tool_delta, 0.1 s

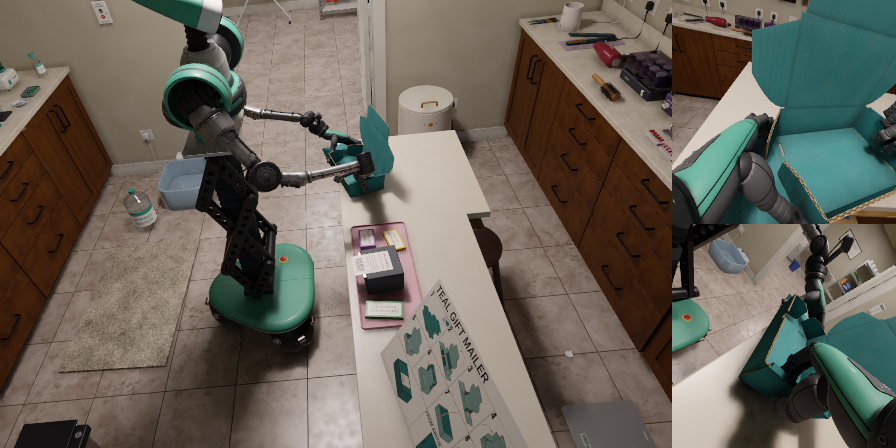R 11 1092 1357, 18 97 13, -32 -7 95, 14, tips 17 27 125, 23 55 123, 5 57 123, -10 43 57, -22 42 52. L -48 1103 1554, 23 70 -68, -94 -3 -35, 96, tips 15 28 114, 21 -120 114, 4 -123 113, -10 -120 113, -29 -122 87. Base. Camera 2007, -6 68 73, 100 8 0

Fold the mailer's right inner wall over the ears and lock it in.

R500501499500500500499t500501500i500500500m500499500r500500500l500499500 L499500501499500499500t501499501i500502502m500501501r497501501l500500500 B500500500
